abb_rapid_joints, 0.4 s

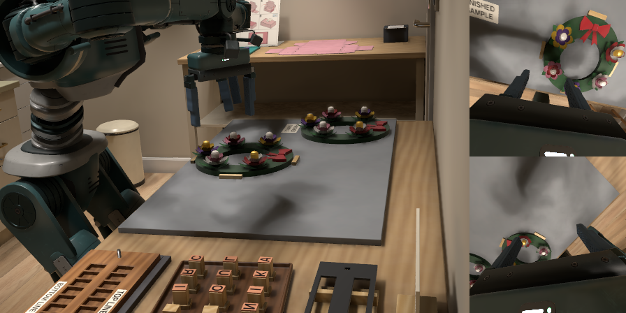R joints 104 43 -99 121 -81 86 -58, 371 -139 173, 0 0 -100, -70 -71 0, 110. L joints 77 51 -80 141 -104 96 -92, 311 161 129, 14 0 -99, 0 -100 0, 70. Torso joints 374. Base. Camera 702 -1291 453, -25 92 -29, 97 24 -7
T_ROB_R: MoveAbsJ [103.5,43.0,-98.8,121.1,-81.2,85.5,-58.3], vmax, fine, tool0;
T_ROB_R: g_MoveTo 109.6;
T_ROB_L: MoveAbsJ [77.3,51.5,-80.5,141.1,-103.5,95.5,-92.0], vmax, fine, tool0;
T_ROB_L: g_MoveTo 70.3;
Set_torso [373.7];
Set_base [0.0,0.0,0.0];

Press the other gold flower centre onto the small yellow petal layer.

T_ROB_R: MoveAbsJ [103.5,42.9,-98.8,121.0,-81.3,85.6,-58.4], vmax, fine, tool0;
T_ROB_L: MoveAbsJ [80.3,66.3,-74.7,139.6,-95.2,95.0,-107.7], vmax, fine, tool0;
T_ROB_L: g_MoveTo 110.0;
Set_base [-0.1,-0.1,0.0];
